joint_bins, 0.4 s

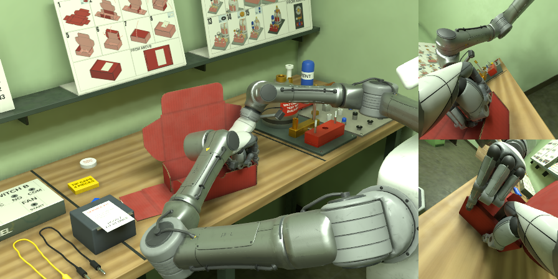R joints 71 48 -60 88 104 -67 -38, 686 -119 820, 0 -3 -100, 4 100 -3, 3, tips 17 43 133, 19 63 134, 6 61 133, -12 58 130. L joints 59 33 -47 103 93 -46 -24, 614 -103 866, 2 -50 -87, -4 87 -50, 0, tips 23 -48 86, 18 -54 135, 6 -47 81, -11 -43 72. Torso joints 563. Base. Camera -262 893 1573, 66 -62 -43, -69 -72 -2

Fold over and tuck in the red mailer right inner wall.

128 128 128 128 128 128 128 0 127 128 129 128 128 128 128 128 128 128 127 128 135 128 130 130 127 126 137 0 128 128 128 129 131 127 128 128 128 128 128 128 128 128 128 128
